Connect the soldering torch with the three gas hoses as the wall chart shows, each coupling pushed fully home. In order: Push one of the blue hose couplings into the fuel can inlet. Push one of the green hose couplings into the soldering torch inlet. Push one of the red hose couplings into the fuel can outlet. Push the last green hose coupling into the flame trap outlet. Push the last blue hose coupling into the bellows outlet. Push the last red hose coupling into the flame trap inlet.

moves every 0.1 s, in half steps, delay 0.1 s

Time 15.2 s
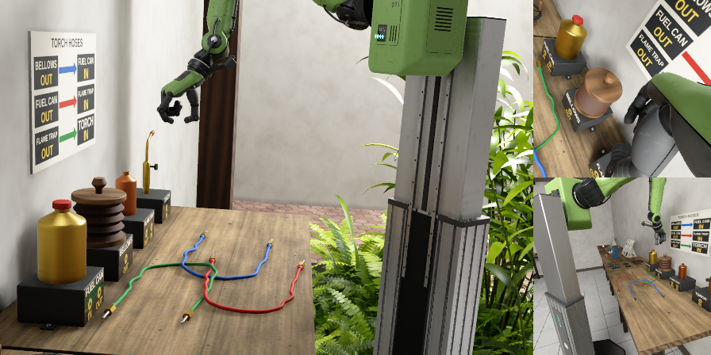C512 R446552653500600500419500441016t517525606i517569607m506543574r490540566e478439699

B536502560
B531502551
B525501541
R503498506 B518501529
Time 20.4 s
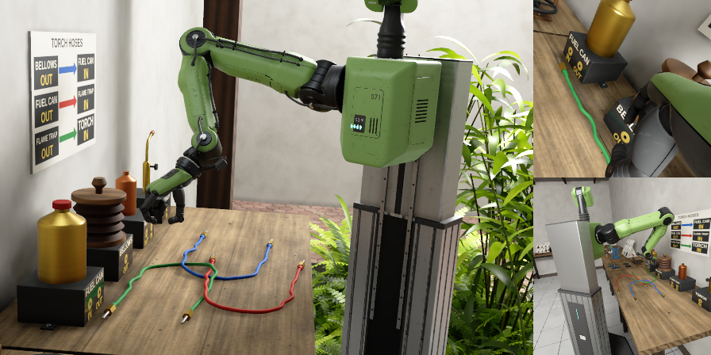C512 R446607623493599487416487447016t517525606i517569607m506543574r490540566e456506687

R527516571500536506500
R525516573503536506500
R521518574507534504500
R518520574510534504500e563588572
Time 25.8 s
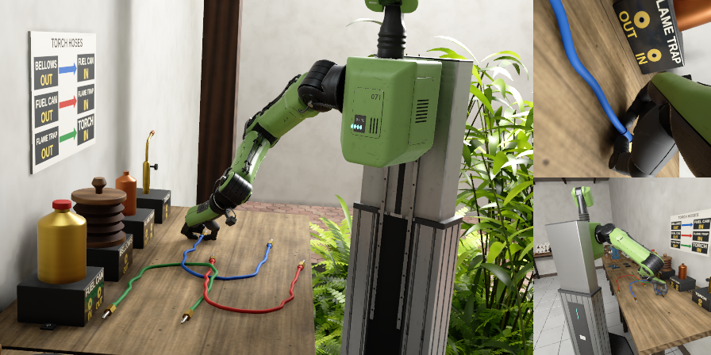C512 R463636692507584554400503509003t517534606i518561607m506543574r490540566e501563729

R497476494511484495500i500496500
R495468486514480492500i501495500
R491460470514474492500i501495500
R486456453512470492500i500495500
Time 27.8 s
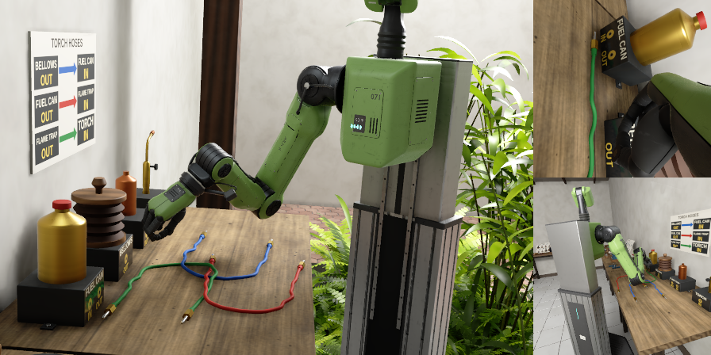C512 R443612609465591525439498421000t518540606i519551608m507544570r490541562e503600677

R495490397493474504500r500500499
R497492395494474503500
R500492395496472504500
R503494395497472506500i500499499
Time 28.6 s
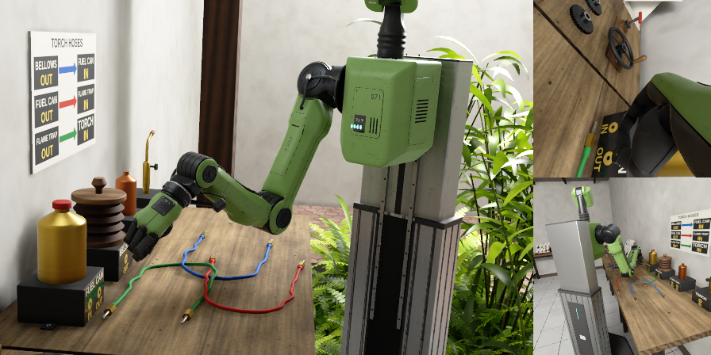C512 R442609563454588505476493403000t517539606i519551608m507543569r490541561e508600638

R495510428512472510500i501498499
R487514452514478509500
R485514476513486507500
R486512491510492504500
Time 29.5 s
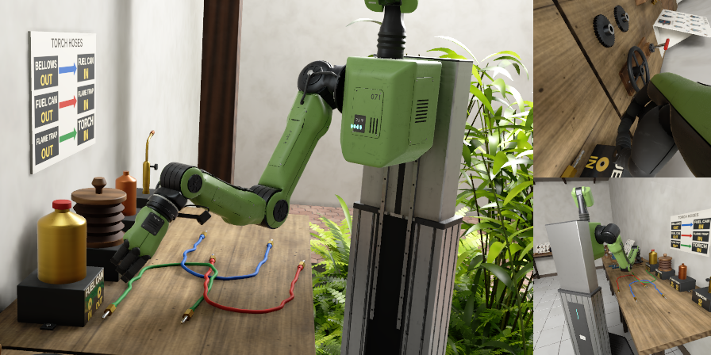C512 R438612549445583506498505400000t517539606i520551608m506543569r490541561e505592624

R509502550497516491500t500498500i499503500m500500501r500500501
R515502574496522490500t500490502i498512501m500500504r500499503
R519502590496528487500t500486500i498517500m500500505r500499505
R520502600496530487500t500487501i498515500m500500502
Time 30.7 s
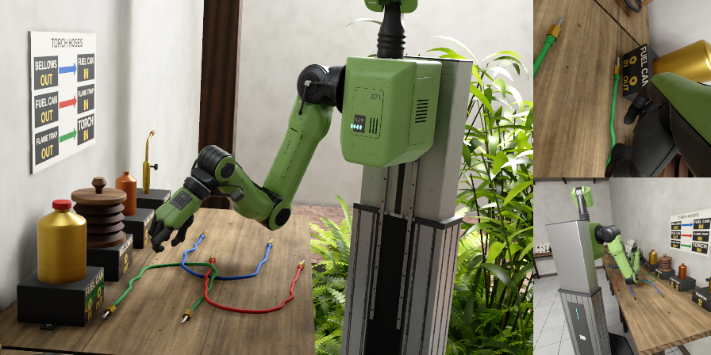C512 R451614603471592526445507417016t517525607i517569608m506543574r490540566e508604666

R524504607509532497500
R521506607511532497500
R521508607513534499500
R521510607514534500500
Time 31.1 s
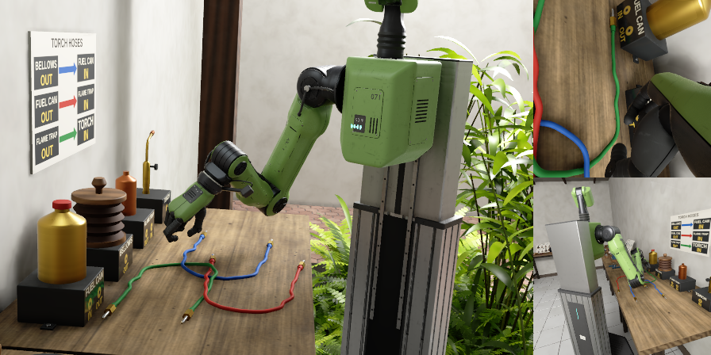C512 R457615626480591537428512432016t517525607i517569608m506543574r490540566e507599687

R521510607517532500500
R519510607518532502500
R519512607517534503500
R519512607517534506500
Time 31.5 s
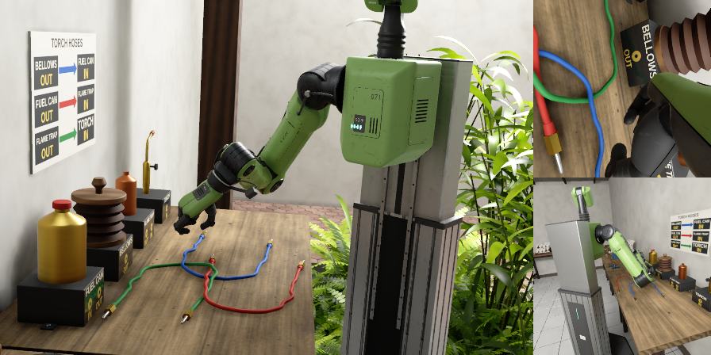C512 R462617650490586550413518453016t517525607i517569608m506543574r490540566e504588707

R520510605518532508500
R521510604515532510500
R524508601514532512500
R525506590508532514500
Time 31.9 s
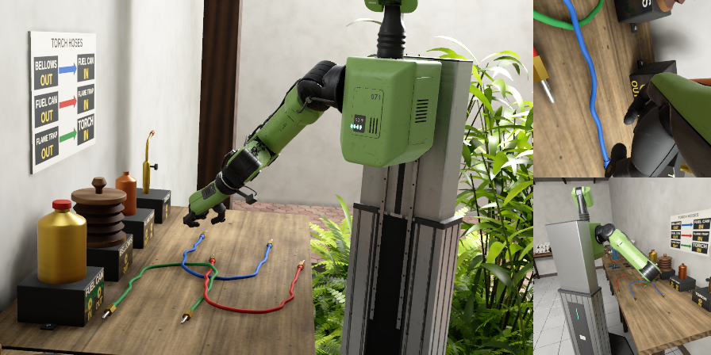C512 R467619673499579561404516478016t517525607i517569608m506543574r490540566e501572723

R525506576502530517500
R518506554497528517500
R512508533493526515500
R507508516491520511500
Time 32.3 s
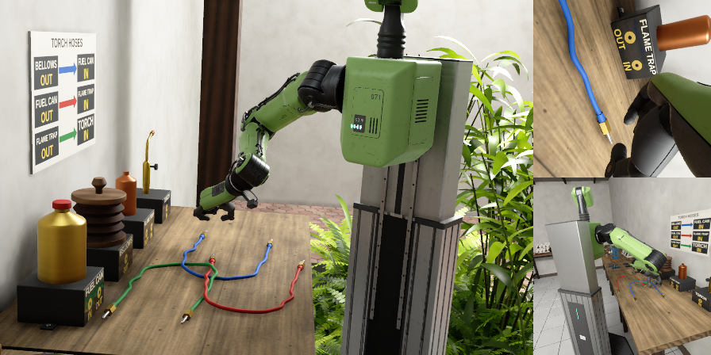C512 R472621690504578562400505500016t517525607i517569608m506543574r490540566e498557730

R504506507491514508500
R501502501496508504500
hold
hold
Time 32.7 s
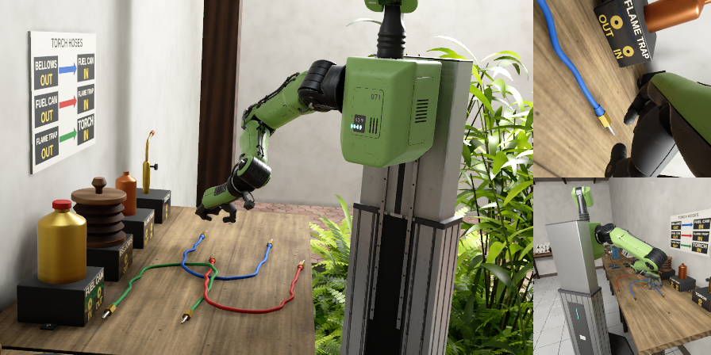C512 R473622692505582557401499511016t517525607i517569608m506543574r490540566e498556731

hold
R486508500
R470520501501498501500
R460532502499498501500
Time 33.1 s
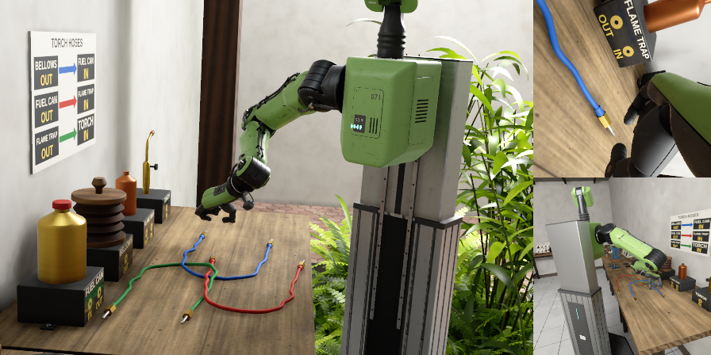C512 R472623692505582558401499511016t517525607i517569608m506543574r490540566e498557731

R458540502497500500500
R465544501496500498500
R476542501494500497500
R489534500494500497500
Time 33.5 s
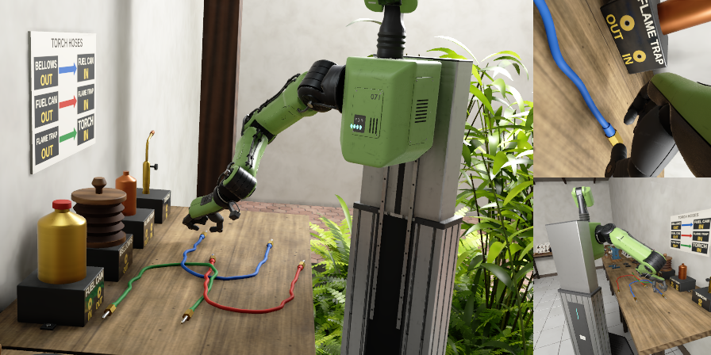C512 R464631692506582556401500511016t517525607i517569608m506543574r490540566e499561729

R494524500494500497500
R499512499
hold
hold
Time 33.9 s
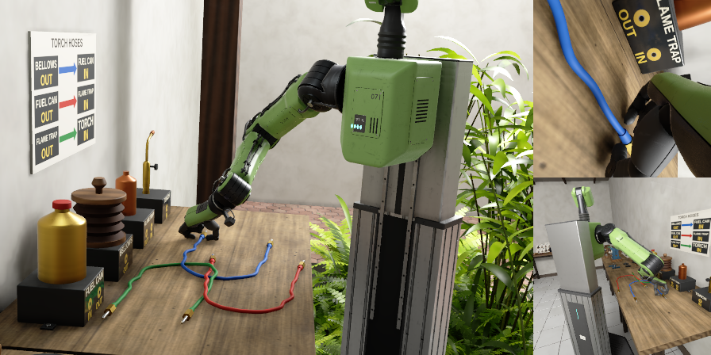C512 R462636692508584554401502511016t517525606i517569607m506543574r490540566e501563729

Ri500500501
Rt500504500i500497501
Rt500505500i500496501
hold
R500504500i500495501
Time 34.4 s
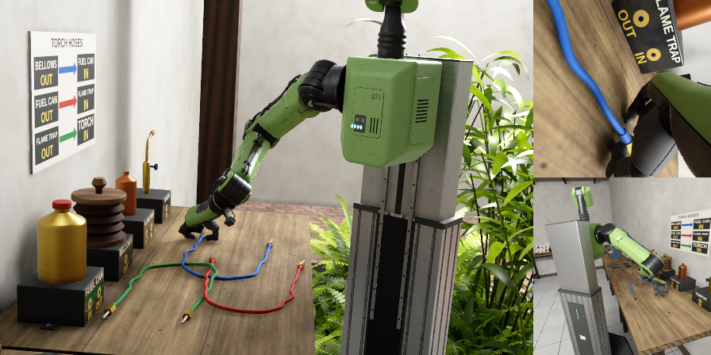C512 R462636692507584554401502511013t517528607i517568607m506543574r490540566e501563729

hold
Rt500501500i500495500
Rt501502500i501495500
hold
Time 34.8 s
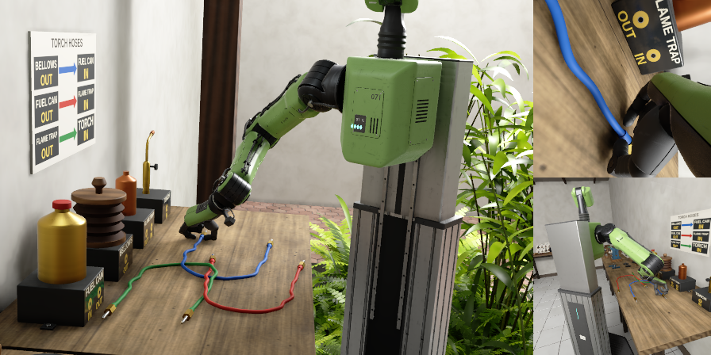C512 R462636692507584554401501511009t517530606i517565607m506543574r490540566e501563729

Rt500502500i500496501
R501504501501500499500t500502500i500496501
Rt500502500i500496501
Rt500503500i500496501
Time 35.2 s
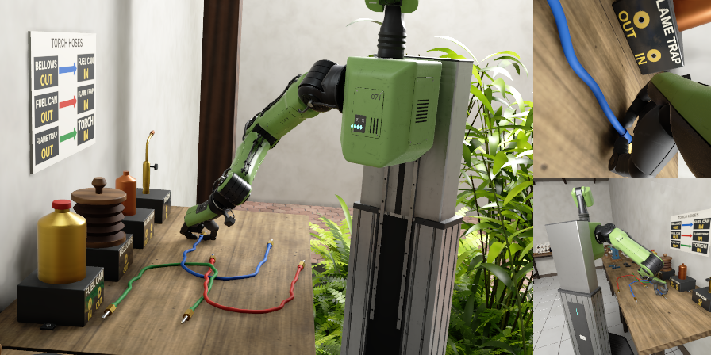C512 R462636692507584554401502511004t517533606i518562607m507543574r490540566e501564729

Ri500496501
Rt500503500i500496501
Ri501496501
Rt501498500i501496501
Rt501502498i501496499m500500499r500500499
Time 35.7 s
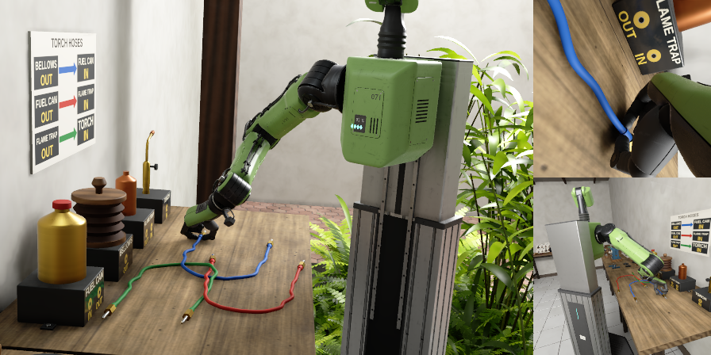C512 R462636692507584554401502511001t517535607i518560607m507543574r490540566e501564729

Rt502508495i502492496m500500497r500500497
Rt502513493i502489494
Ri502488494m500500497r500500497
Rm500500497r500500497
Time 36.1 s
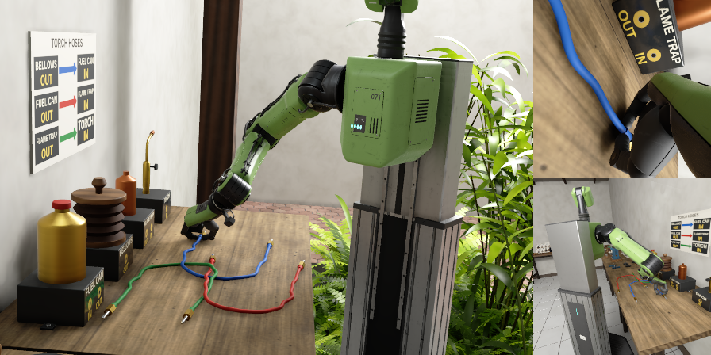C512 R462636692507584554401502511000t518536605i519558606m507543571r490540563e501564729

Rm500500497
Rt501512494m500500497r500500497
Rm500500497r500501497
hold
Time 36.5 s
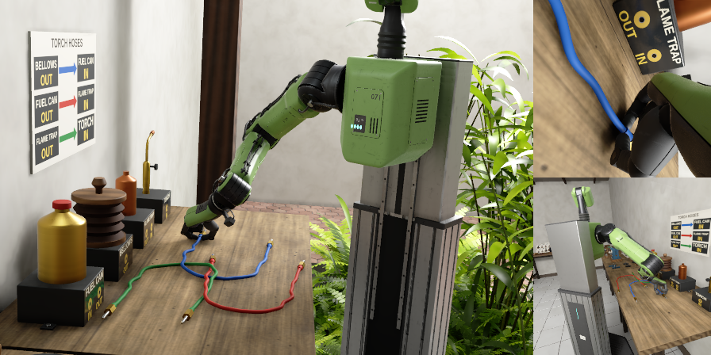C512 R462636692507584554401502511000t518537605i519558606m507543567r490540560e501564729

Rm500500497r500501498
R501500501501498499500
R501494501506494497500m500501498r500501498
R501486499509490495500
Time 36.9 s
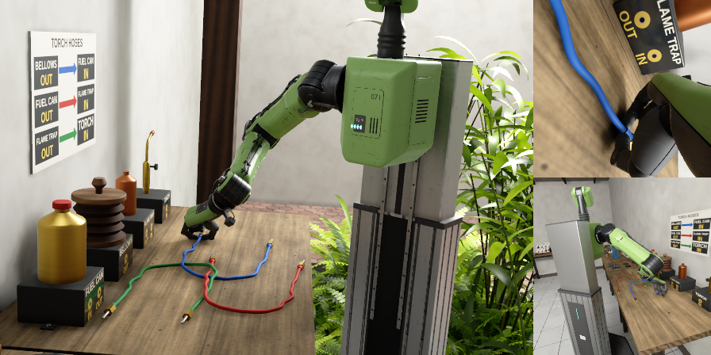C512 R462636692507584554401502510000t518537605i519558607m507543564r490541557e501564729

R497474491511484495500t501509495i502490495m500501499r500501499
R495468483513480493500t501505498i501494498m500501499r500501499
R491462467513474490500t501504498
R486462450510470490500
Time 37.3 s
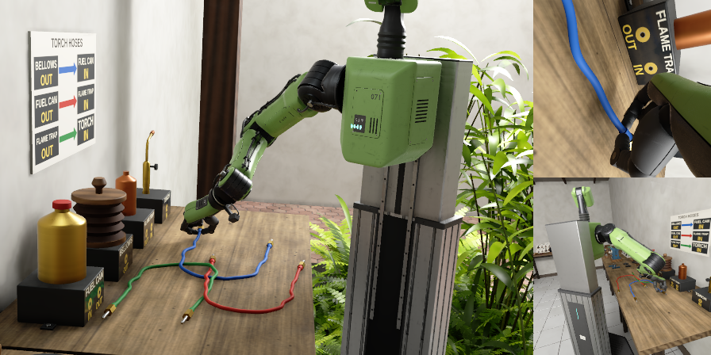C512 R461631690504578562400507498000t518536606i519558607m507545563r490543556e499562728

R480464430504466490500t501506497
R478470419497466491500
R477478409492466491500
R478484402487466493500
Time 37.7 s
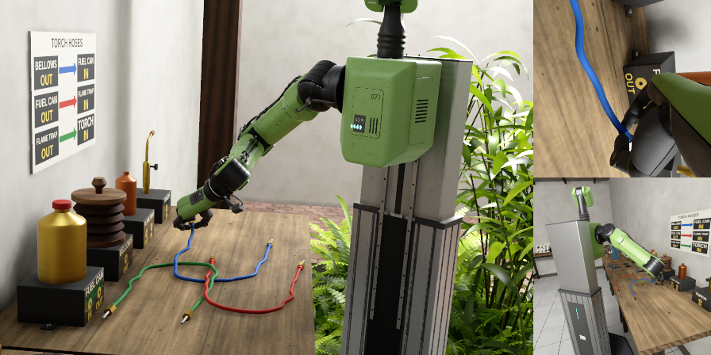C512 R456623674494578563405513474001t518536606i519558607m507545563r490543555e497568723

R478488399485468495500
R477492400483470497500
R478494399484472498500
R480496398484472498500
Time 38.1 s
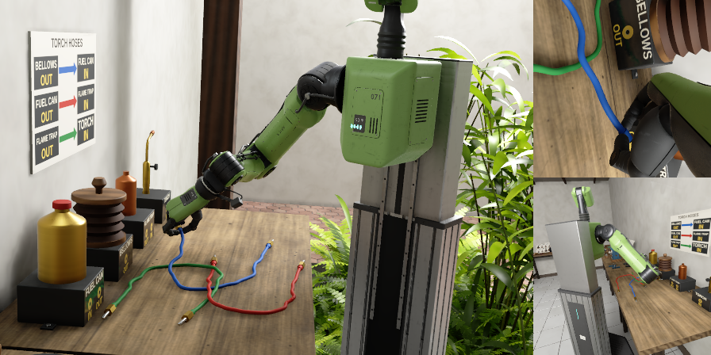C512 R451621653483584552414513451001t518536606i519558607m507545563r490543555e499581713

R481498399484472498500
R484498399486472500500t500507497i501493497
R486498398484474501500t501509496i502492496
R486498398486474502500t501510495i502491495
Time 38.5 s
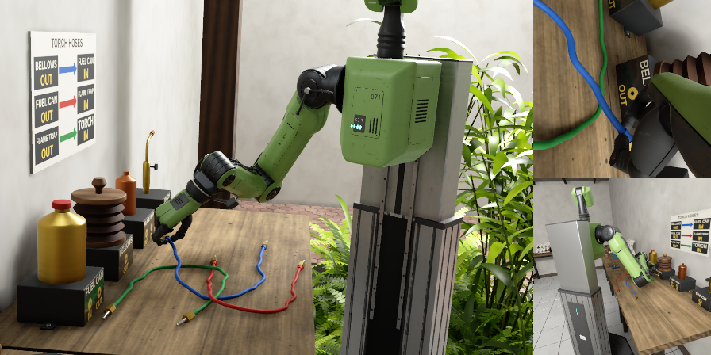C512 R446621630475589538426508434000t518536606i518557608m507545563r490543555e502594696

R488500398489474503500t501512494i502489494
R491502398490474501500t501513493i501488493
R493502397490474501500t501513492i502487492
R494502395491474503500i503487493
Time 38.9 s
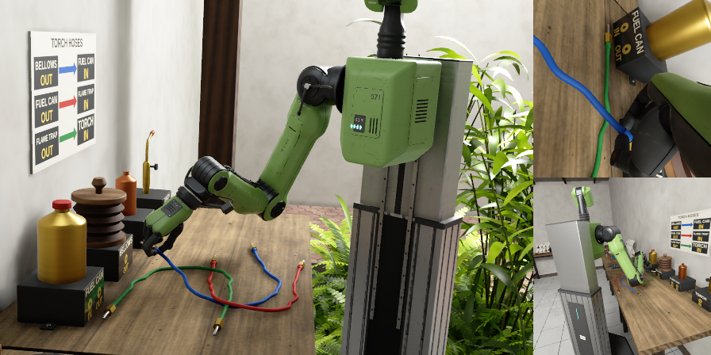C512 R443621608468591526440501420000t518537606i518557607m507545563r490543555e506601677

R497504395493474504500
R500504395493474504500
R503506395496472504500
R505508395498472504500
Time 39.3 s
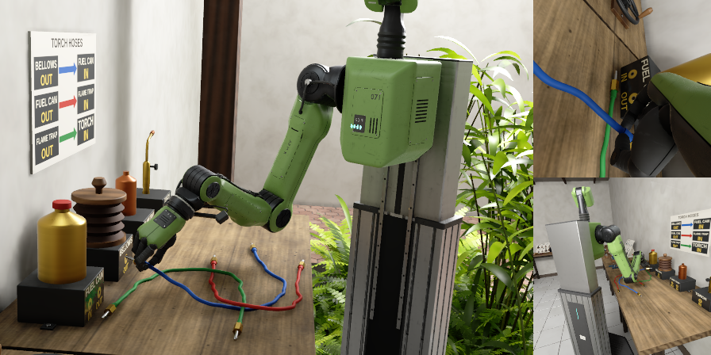C512 R442622585462591515456496410000t518537606i518557607m507545563r490543555e509604658

R507510394500470506500
R505512395503470509500
R504516400505468509500
R501520411510470510500
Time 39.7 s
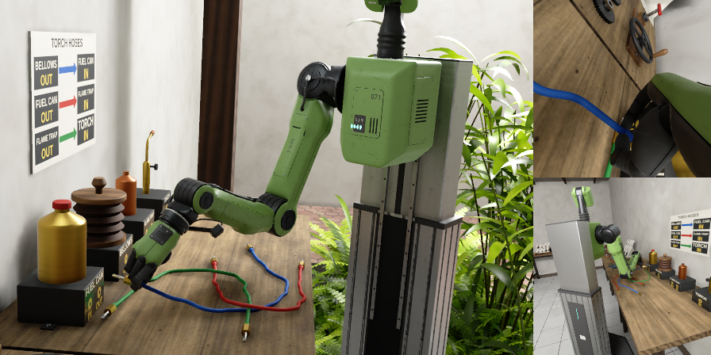C512 R442624563455589507477496403000t517537606i518557607m507545563r490543555e510601640

R495522433511474512500
R487522457512480510500
R485518478510486507500
R486512494508492506500
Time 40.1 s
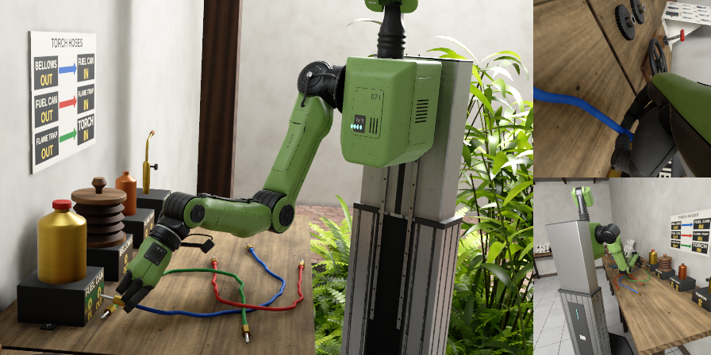C512 R439629550448585506495504400000t517537606i518557608m507545563r490543555e509596628

R492506500
hold
hold
R503492500t502512493i502488493
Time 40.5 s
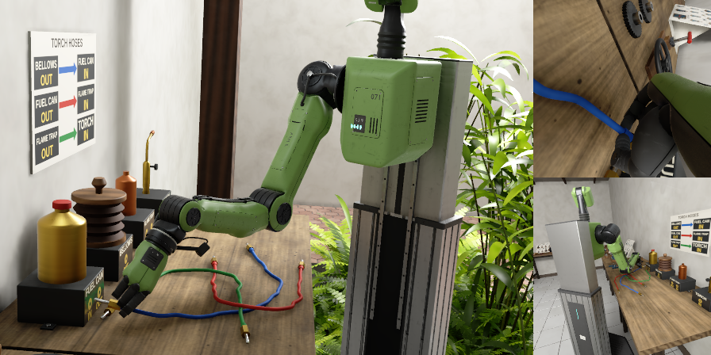C512 R438630550446584507497507400000t517537606i519557608m507545563r490543555e507595626

R506484500500500500500t502510495i502490495
R507482499t501506498i499494497m500500499
R507484499500500500500
Rt502506497
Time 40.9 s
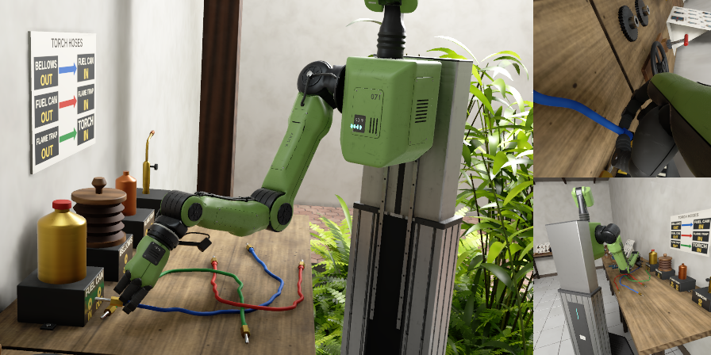C512 R439627550446584506498506400000t516536606i519557608m507545562r490543555e507595626

R501496501
hold
hold
R500504500502502496500
R501508501503504492500
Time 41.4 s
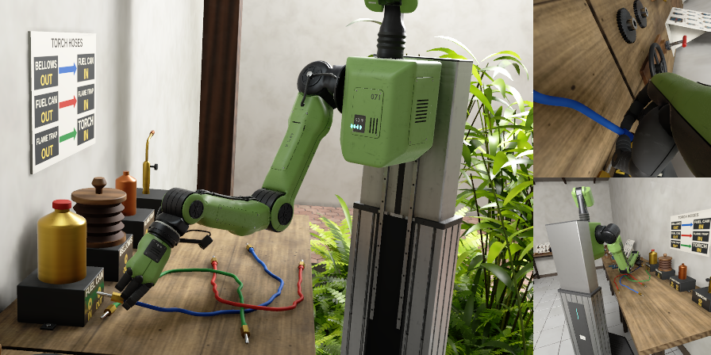C512 R439626550446584506498506400000t516536606i518557608m507545562r490543555e508595626

R501510504506508489500
R500510506507510485500
R498510504510512482500
R497512503510512482500
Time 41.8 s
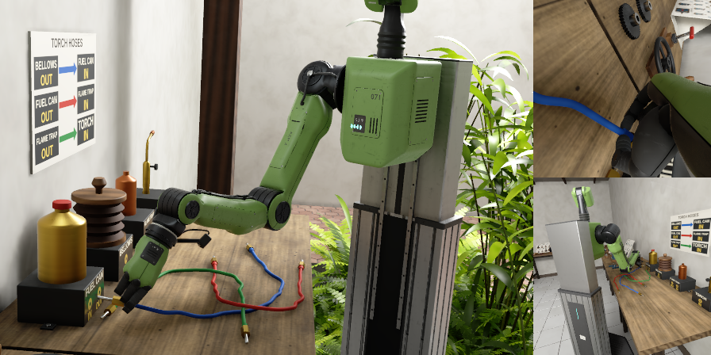C512 R440628551455589513493511401000t516536606i518557608m507545562r490543555e504592624

R492508500510512485500t502508496i501493496m500500501
R490504498509510486500t502507497
R490500498507508490500
R493498498503506494500
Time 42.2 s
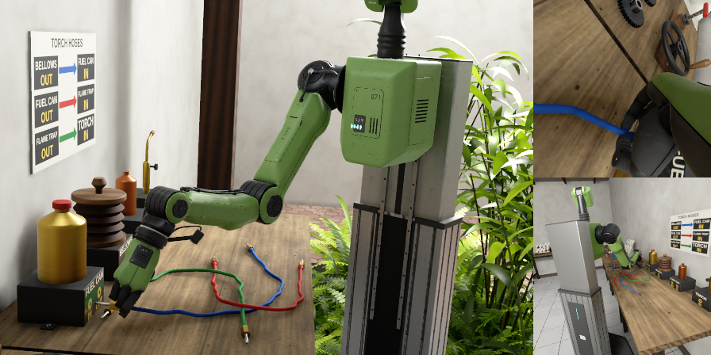C512 R439630551466591522487519403000t516536606i518557608m507545563r490543555e501588620

R496496498
R500498500501502499500
hold
hold
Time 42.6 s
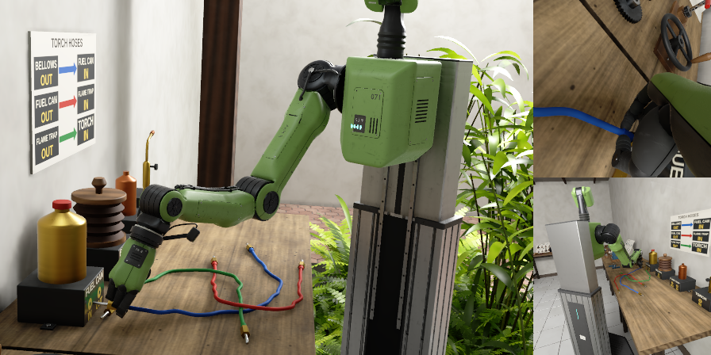C512 R438630551470592525485521403000t516536606i518557608m507545563r490543555e499586619

R500500500501502499500
R501500499503504494500
R501500499504506493500
R500500500506506492500
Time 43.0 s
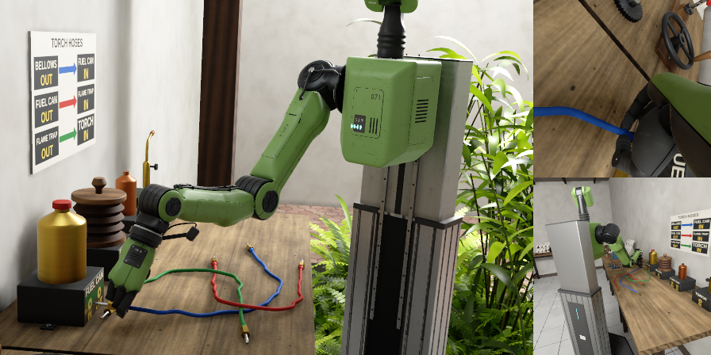C512 R438630551472592526484522404000t516536606i518557608m507545563r490543555e498586618

R499498501506506492500
R496498498503504494500
R499500499
R500498500500502500500
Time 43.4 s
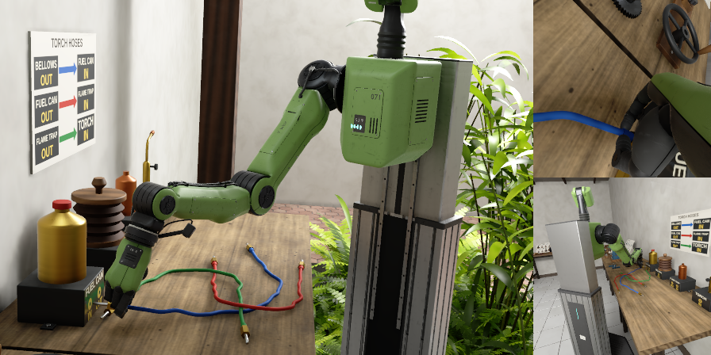C512 R438630551478593530482527405000t516536606i518557608m507545563r490543555e496582616

R500498500
hold
R500500500501500499500
R500500500503504494500
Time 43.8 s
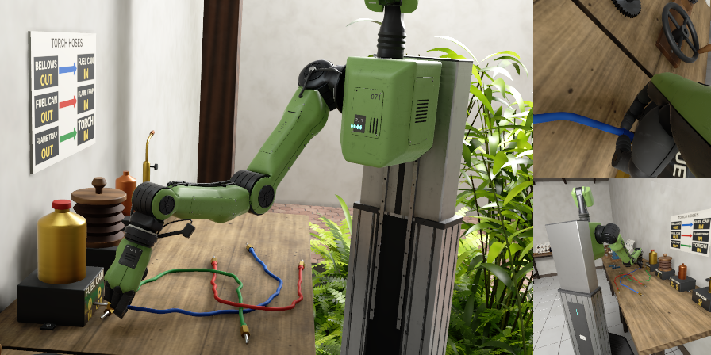C512 R438630551478593530481526405000t516536606i518557608m507545563r490543555e496582616

R503498500504506493500
R500498500504506493500
R499498499504508493500
hold
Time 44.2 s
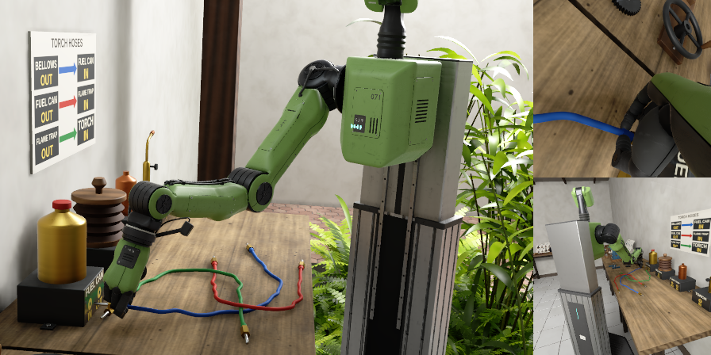C512 R438630551483593533480530407000t516536606i518557608m507545563r490543555e495580614

hold
R500504503
R498506504
hold
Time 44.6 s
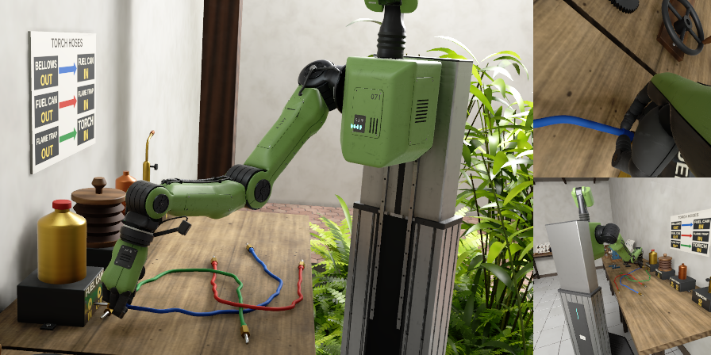C512 R438630552486593535478531408000t516536606i518557608m507545563r490543555e494579613

hold
hold
R497500500
R494498500
R492498500503500500500
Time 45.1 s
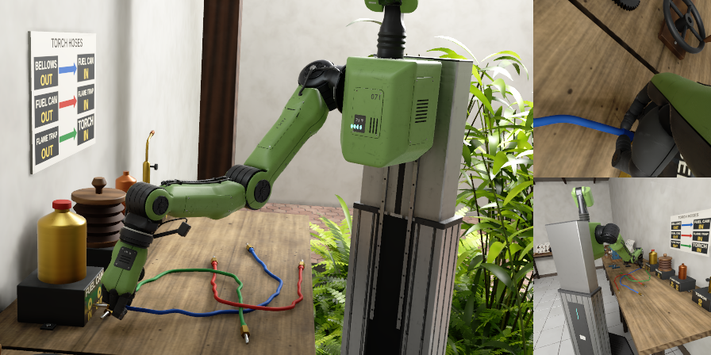C512 R438631552486593535478532408000t516536606i518557608m507545563r490543555e494579614

R489498500
R487500501
R489500500503500500500t502508496i501492496
R489498500t502507497i501493497
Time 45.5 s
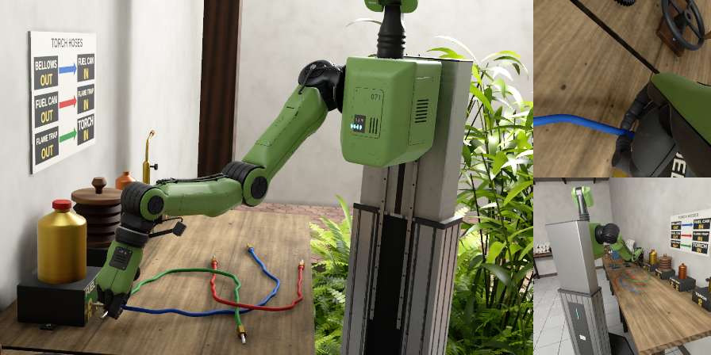C512 R436631552486592536478533408000t516536606i518557608m507545563r490543555e492577613

R489498500
hold
Rt502508496i501492496
Rt502510495i502491495
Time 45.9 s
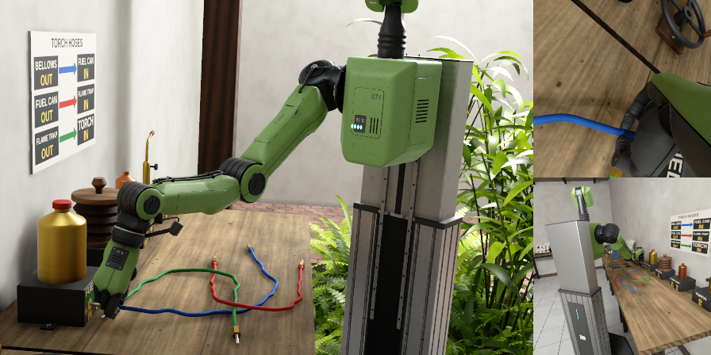C512 R434630552486592537478534409000t516536606i518557608m507545563r490543555e490575612

Rt502511494i502490494
Rt503513493i503488493
R496498498494500506500t503515492i503487492
R496496498488500511500
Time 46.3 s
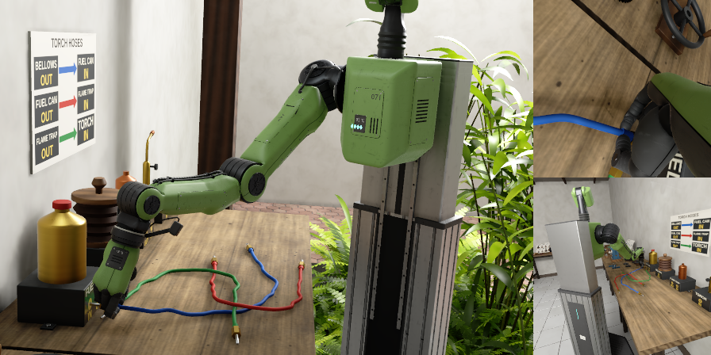C512 R434630552485592537478533408000t516536606i518557608m507545563r490543555e490575612

R494496500483498517500
R494496500480496522500
R493498501477496525500
R494498503475498526500
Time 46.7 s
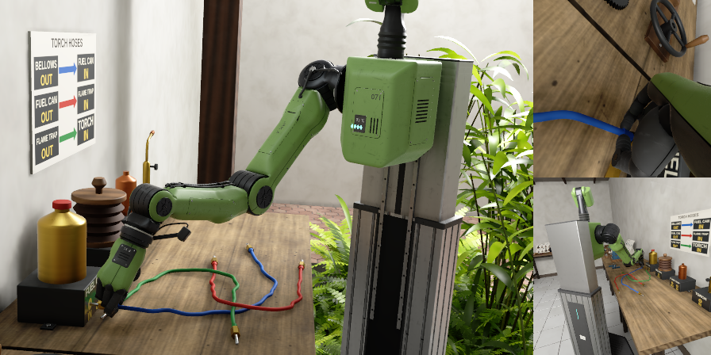C512 R434630551472593525477518404000t516536606i518557608m507545563r490543555e495583618

R493498504474498525500
R491496503475500523500
R484494501485500517500
R480494502497500506500
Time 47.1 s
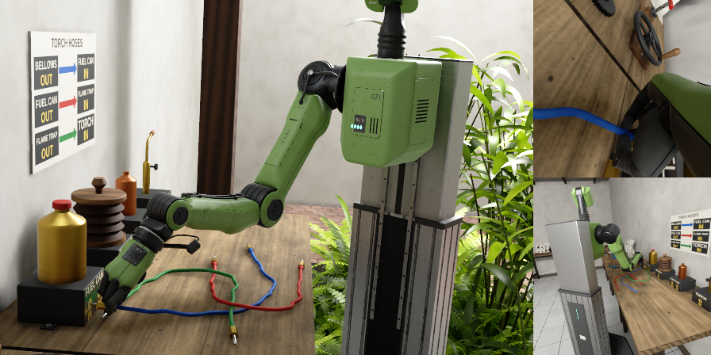C512 R432630551457590509477498403000t516537606i518557609m507545563r490543555e502592626

R479492501503500503500
R476490501504500502500
R473492504
R470490504501502501500
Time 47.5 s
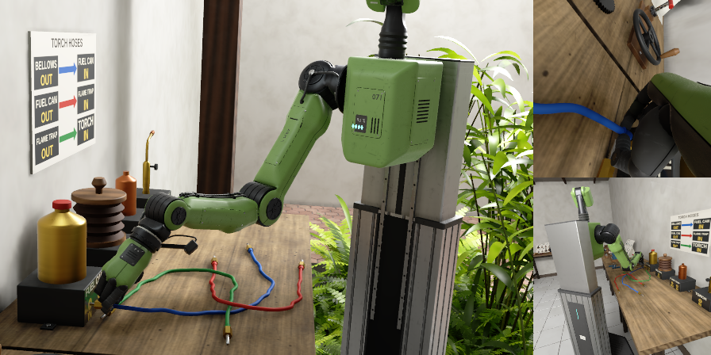C512 R431630551457590511478501403000t517537605i518557609m507545563r490543555e501592626

R469490502503502503500
R469492502
R477492502501502501500
R483490502
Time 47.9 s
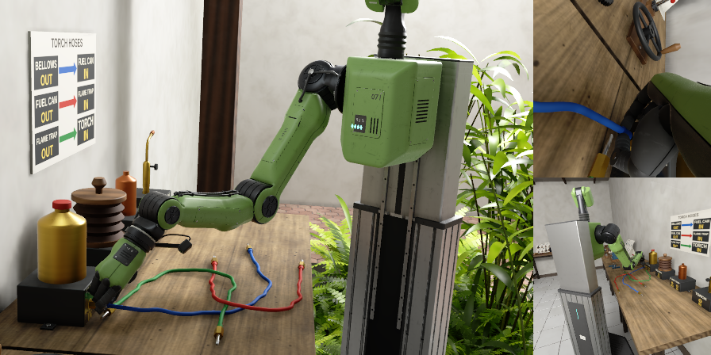C512 R428630551457589513477503403000t518537605i518557609m507545563r490543555e498590625

R490494501496502501500
R499498501493502501500
R506500500493502501500
R511502500
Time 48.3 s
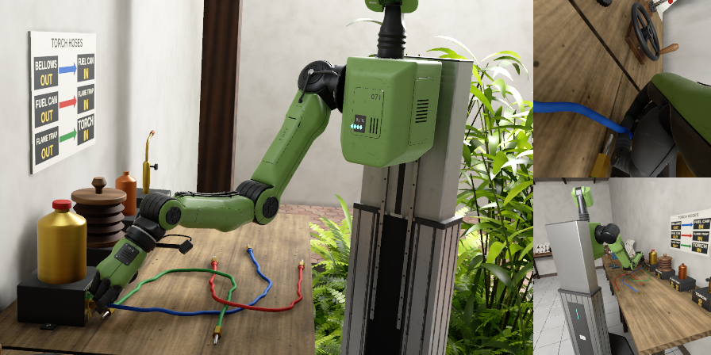C512 R428630552456589511477500403000t517537605i518558609m507545563r490543555e499591625

R508500500497500500500
hold
R507500499
hold
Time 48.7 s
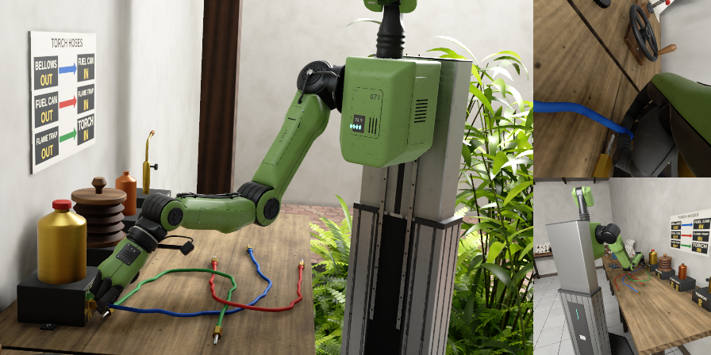C512 R429630552456589509476499403000t516538605i518558609m507545563r490543555e500592626

Rt503513493i503486490
R503500500t503507496i502491493m500499502r500499503
R500500500t502497500i500503497m500498507r500499505
R500500500t501489502i498510498m500500508r500497507
